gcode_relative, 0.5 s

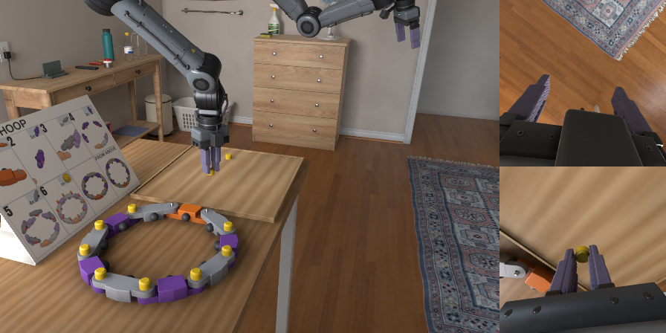R 223 -398 86, 0 0 -100, 48 88 0, 21. L 640 354 386, 21 28 -94, 57 -81 -11, 94. Base. Camera 762 -1337 561, -37 84 -40, 91 41 2

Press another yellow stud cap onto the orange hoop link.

T1 G91 G1 X52.8 Y-111.6 Z-5.7 A0.0 B0.0 C0.0 S0.0
